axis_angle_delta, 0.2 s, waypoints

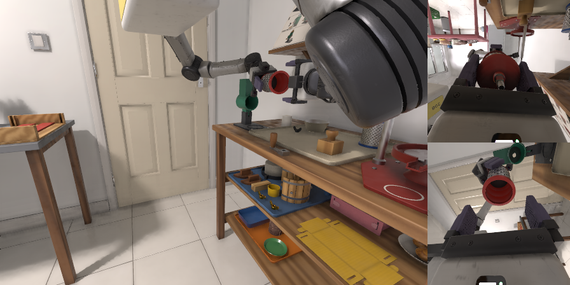R 359 -116 958, 26 96 0, 0 0 -100, 93. L 400 20 952, -21 -85 -49, 94 -31 13, 69. Base. Camera -150 -565 953, 44 85 -29, 89 -46 0

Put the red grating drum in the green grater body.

right position: 0.1 0.0 0.0
left position: -0.4 -0.3 0.2; rotation: -0.18 0.71 0.68 3.7; gripper: 5.9
base: 0.0 0.0 0.0
